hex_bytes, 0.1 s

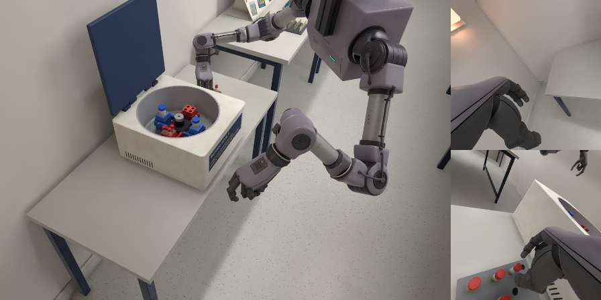R -47 1078 1478, 0 100 0, 23 0 -97, 17, tips 15 24 124, 22 69 125, 5 43 75, -11 40 66, -27 38 59. L 91 782 617, 0 100 -1, 95 0 32, 62, tips 15 -8 125, 24 -85 125, 5 -85 126, -11 -40 66, -27 -38 59. Base. Camera 1183, 3 71 70, 100 -4 0

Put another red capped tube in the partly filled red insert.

7FC7F884A800800800E2B8008008008008008008008008008008008008008008008008008008008008005BD800800800800800800800800800800800800800800800800800800
